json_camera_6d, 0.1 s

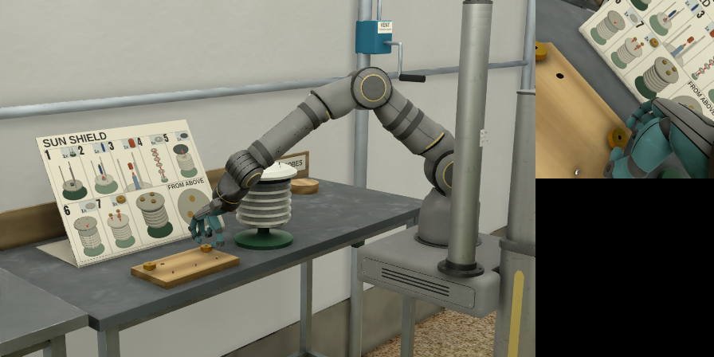R -136 151 1539, 0 98 22, -75 -14 65, 22, tips 13 15 90, 13 63 92, 6 36 62. Base. Camera 1355, 0 -98 -22
{"arm": {"position": [-0.136, 0.151, 1.539], "rotation": [-0.664, 0.163, -0.729, -0.747, -0.140, 0.649], "gripper": 0.022, "thumb": [0.013, 0.015, 0.090], "index": [0.013, 0.063, 0.092], "middle": [0.006, 0.036, 0.062]}, "base": [0.000, 0.000, 0.000]}

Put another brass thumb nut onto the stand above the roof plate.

{"arm": {"position": [-0.136, 0.158, 1.541], "rotation": [-0.665, 0.163, -0.729, -0.747, -0.141, 0.649], "gripper": 0.021, "thumb": [0.013, 0.015, 0.091], "index": [0.013, 0.063, 0.092], "middle": [0.006, 0.036, 0.062]}, "base": [0.000, 0.000, 0.000]}
